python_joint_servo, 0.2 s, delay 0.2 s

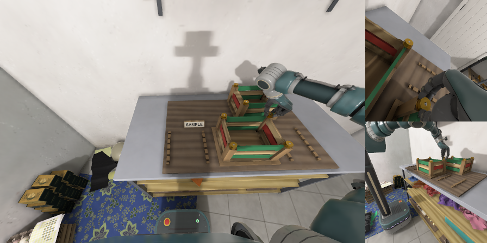R joints 105 63 -113 94 65 -102 124, 511 -442 963, -1 0 -100, -9 -100 0, 17, tips 11 31 124, 25 60 125, 7 66 126, -10 43 56, -22 42 51. Torso joints 673. Base. Camera 120 -20 1393, 64 -1 -77, -2 -100 -1
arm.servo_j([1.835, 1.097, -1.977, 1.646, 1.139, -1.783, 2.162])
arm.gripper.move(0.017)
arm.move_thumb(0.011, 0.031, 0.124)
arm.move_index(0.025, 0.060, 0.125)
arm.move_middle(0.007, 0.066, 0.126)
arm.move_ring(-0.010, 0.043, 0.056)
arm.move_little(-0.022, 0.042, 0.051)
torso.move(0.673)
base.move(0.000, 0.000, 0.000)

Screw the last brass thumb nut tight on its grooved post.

arm.servo_j([1.834, 1.100, -1.977, 1.650, 1.141, -1.785, 2.168])
arm.gripper.move(0.022)
arm.move_thumb(0.011, 0.028, 0.124)
arm.move_index(0.025, 0.063, 0.125)
arm.move_middle(0.009, 0.070, 0.125)
arm.move_little(-0.022, 0.042, 0.050)
base.move(0.000, 0.000, -0.001)
